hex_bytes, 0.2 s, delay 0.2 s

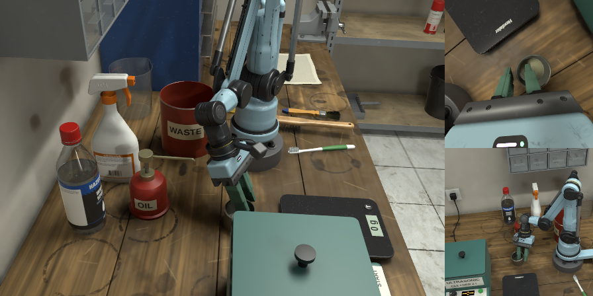R 77 637 671, 38 91 -18, -44 0 -90, 27. Camera 679, 3 59 80, 100 -4 0

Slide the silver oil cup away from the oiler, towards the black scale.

7FE7E069A800800800B72
